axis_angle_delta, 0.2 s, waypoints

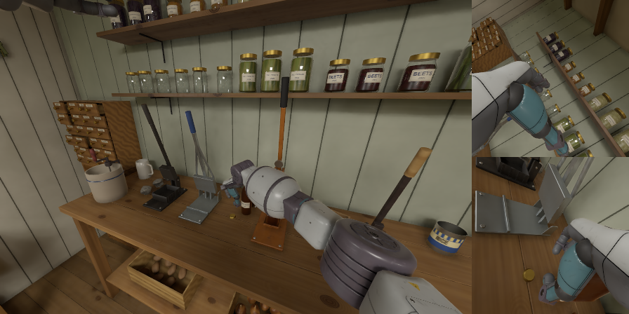R 795 441 95, 12 -7 -99, 50 87 0, 29, tips 24 24 133, 25 92 136, 8 54 93. L 401 427 784, 97 -20 12, -19 -98 -10, 119, tips 21 13 152, 30 -130 154, 6 -130 154. Camera 198 50 615, 79 49 -36, 53 -85 0

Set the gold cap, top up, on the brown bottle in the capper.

right position: 0.0 -0.1 0.1; rotation: 0.65 -0.50 -0.57 0.4; gripper: 2.9; thumb: 0.0 0.0 0.0; index: 0.0 0.0 0.0; middle: 0.0 0.0 0.0
left position: 0.0 -0.1 0.0; rotation: 0.25 -0.96 0.07 0.1
